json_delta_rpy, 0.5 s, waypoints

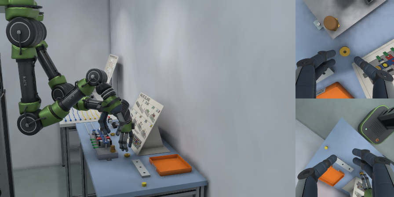R 402 -361 1041, 0 0 -100, -71 70 0, 35, tips 0 -27 145, 12 25 147, -12 25 147. L 531 -82 858, 0 0 -100, 64 77 0, 41, tips 0 30 145, 12 -28 146, -12 -28 146. Base. Camera 172 -1632 1453, 29 94 -21, 96 -29 0

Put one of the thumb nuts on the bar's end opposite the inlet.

{"right": {"position": {"x": -0.5, "y": 2.1, "z": 0.3}, "thumb": {"thumb_x": 0.0, "thumb_y": -0.1, "thumb_z": 0.6}, "index": {"index_x": 0.0, "index_y": 0.4, "index_z": 0.2}, "middle": {"middle_x": 0.0, "middle_y": -0.2, "middle_z": 0.2}}, "left": {"position": {"x": -0.1, "y": 4.5, "z": -41.3}, "rotation": {"roll": -0.1, "pitch": 0.0, "yaw": 0.5}, "thumb": {"thumb_x": 0.0, "thumb_y": -0.7, "thumb_z": -0.6}, "index": {"index_x": 0.0, "index_y": -0.3, "index_z": 0.1}, "middle": {"middle_x": 0.0, "middle_y": -0.3, "middle_z": 0.1}}, "base": {"forward": 0.0, "left": 0.1, "turn_left": 0.0}}
